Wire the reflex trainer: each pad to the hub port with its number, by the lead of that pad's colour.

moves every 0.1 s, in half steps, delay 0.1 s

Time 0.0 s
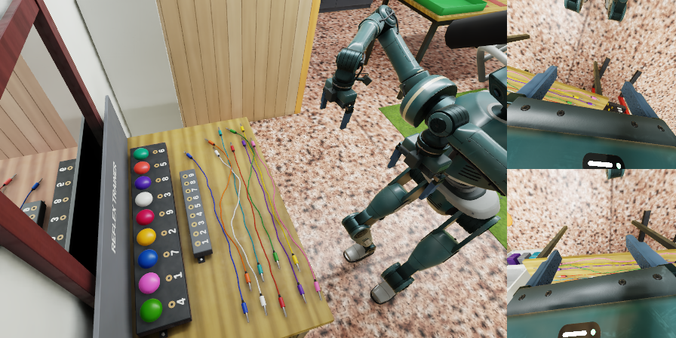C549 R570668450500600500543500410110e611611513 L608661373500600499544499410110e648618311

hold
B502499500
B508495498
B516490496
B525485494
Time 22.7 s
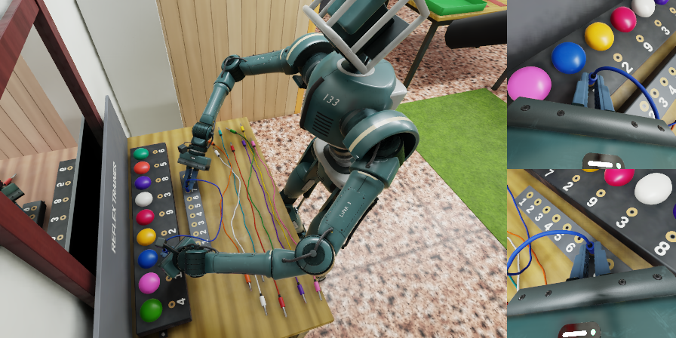C549 R439723410474568432406500535011e480659511 L433723345441569541557500582012e537663318

R498508499 L506530494
R498506499
hold
hold
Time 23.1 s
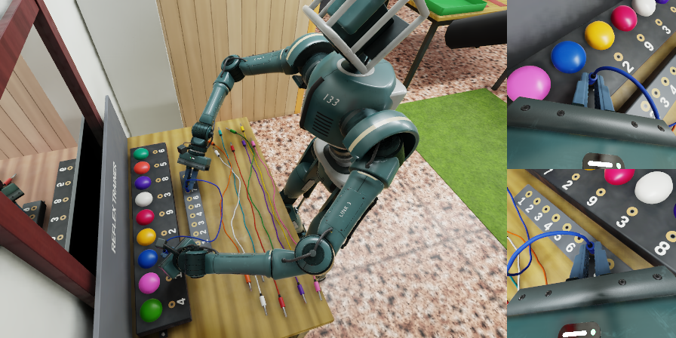C549 R439723410475570433406500535011e480659511 L433723345441569542557500582012e537663319

R498504499 L506534494
R498502499
R498500499 L504526495
R498498499 L503514497e496490499
L501504496
L501498498
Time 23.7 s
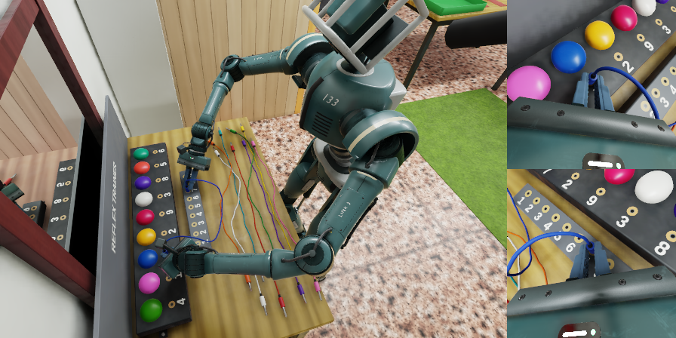C549 R439723410475570433406500535011e480658511 L433723345441569541557500582012e537663318

L501496498
hold
hold
L500500500500500500500
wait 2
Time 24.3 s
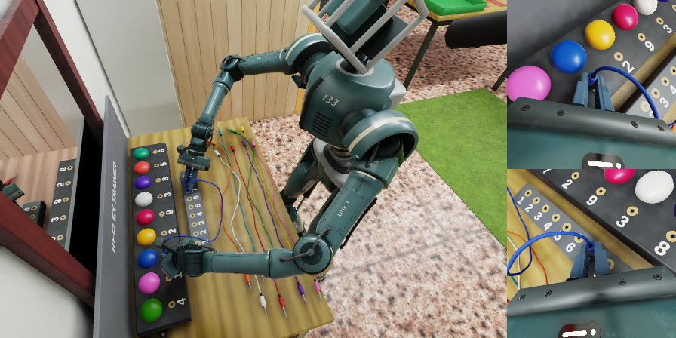C549 R439723410475571434406500535011e480658511 L433723345442570541557500582012e536661318

hold
R498498499500502500510 L500500500500500500510
hold
hold
hold
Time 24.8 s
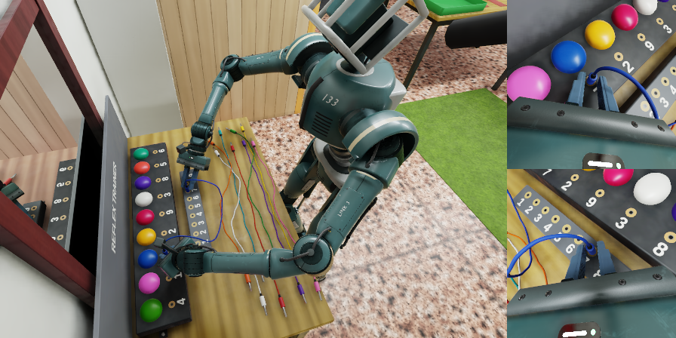C549 R439722410475571434407500536021e480658511 L433723345442570541557500582022e536661318

R502500501 L503498499
R503494505 L506490495
R505484512502498501500 L511480493498500499500
R509472519506494502500 L516470488493502496500
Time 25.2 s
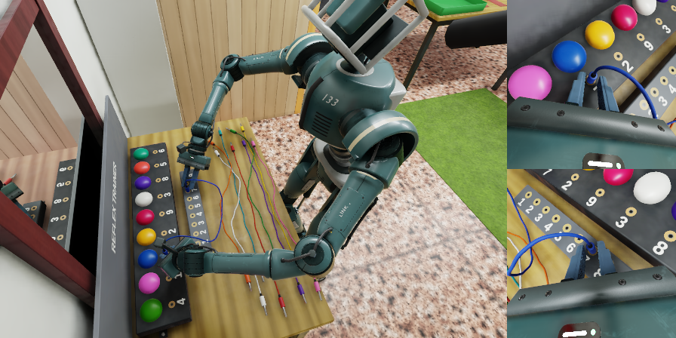C549 R439721411475571434407500536021e480657512 L434721344442571540557500582022e537660317

R511460526513490504500 L523460486488506492500
R512454537524486505500 L530454484483508486500
R512450541529484507500 L534450483478510483500
R513450546533482508500 L539450483474510482500
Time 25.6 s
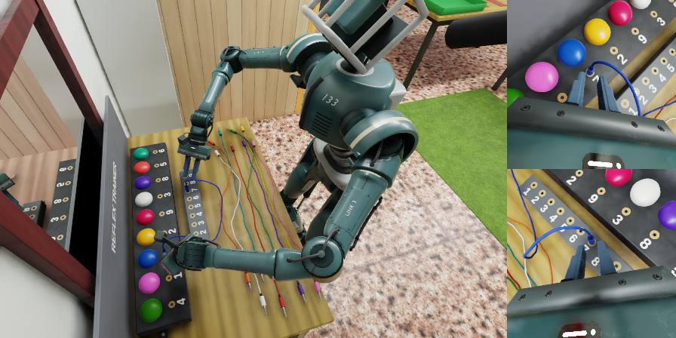C549 R442712418478579443404492527021e479649517 L440712341450580534562504579022e539651311

R512452548533480508504 L543454484474510482503
R511456552533480508500 L545458484475510480500
R513462554533480508500 L546460485475512480500
R511466558533480508500 L550462486472512481500
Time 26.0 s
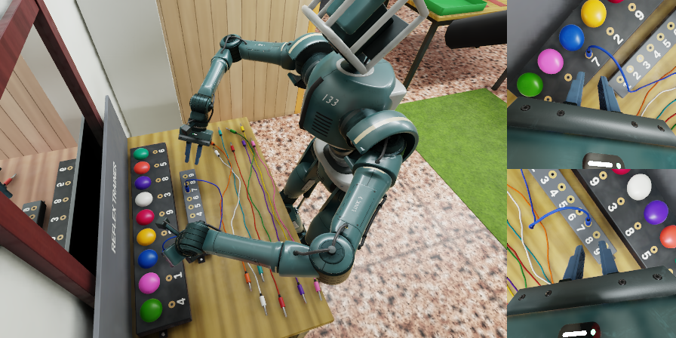C549 R444702428480589460402482510025e479640520 L449702338464591522568510573025e541641308

R511470560532480510500 L556468488472510481500
R510474562532482510500 L557474491474510482500
R512480564533482508500e507466517 L560480489475510480500
R511484566531482508500 L560484487475510480500
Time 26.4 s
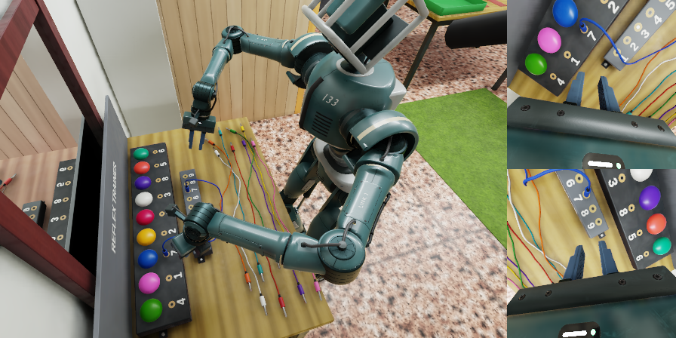C549 R447697441478595478403476491025e481633524 L461696335478597505575513565025e543634306

R511490566531480508500 L562490488475510480500
R510496568533480508500 L564496490474512482500
R509502566533482508500 L564502490474512482500
R511508566533482508500 L562508490475510480500
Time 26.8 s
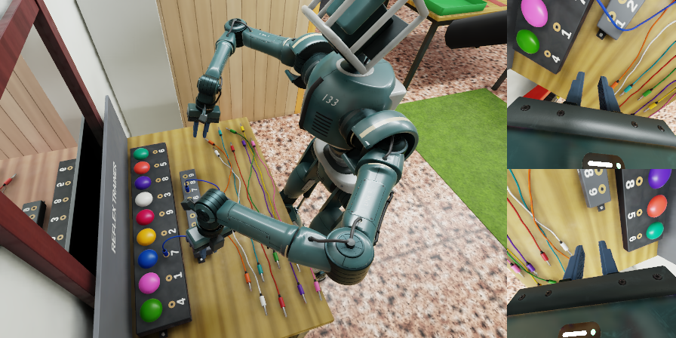C549 R449695455474597497407474472025e483630528 L474695333491599488582514556025e545631305

R511514566533482508500 L562516490475510480500
R509520566532482510500 L559522491472510481500
R508528561532482510500 L557528491474510482500e495496503
R509536557531480508500 L552536493475510480500
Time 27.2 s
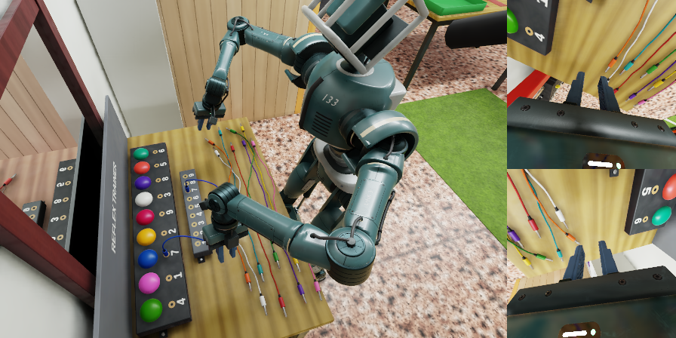C549 R451699469467593516414477454025e486630531 L487699331502595470587513547025e545630305

R509540553531480508500 L548544494475510480500
R509548547533482508500 L542552494474510482500
R507554538533482508500 L535554494474510482500
R506560529531482508500 L526558496474510482500
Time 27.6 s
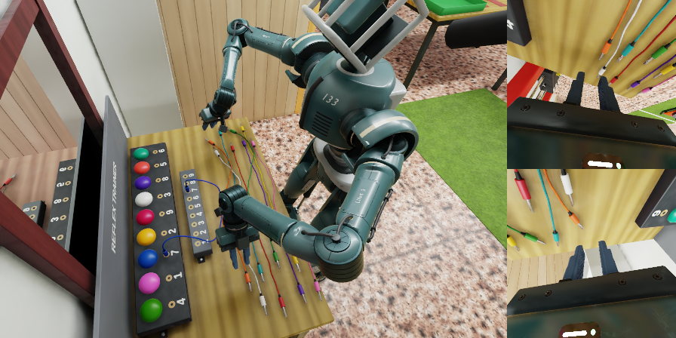C549 R453709479459586532423486438025e485634530 L496709329512587452592508539025e540634308

R504562522531482509500e474524461 L520558498474510482500
R502558515531482509500e472524456 L513554500474510482500
R500546508529482507500e476530455 L506546500476510482500
R501532503522486505500e483524466 L502532501483508488500
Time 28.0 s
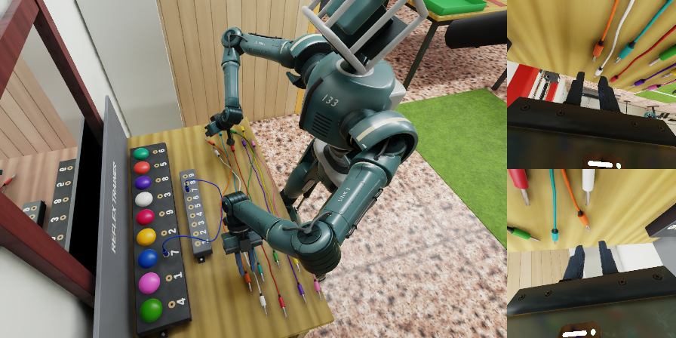C549 R454721482449574543432497426025e480639522 L499720329519575436595502531025e531641316

R502520501513492504500 L500518500490504493500
L500508500
R500502500 L500502500
hold
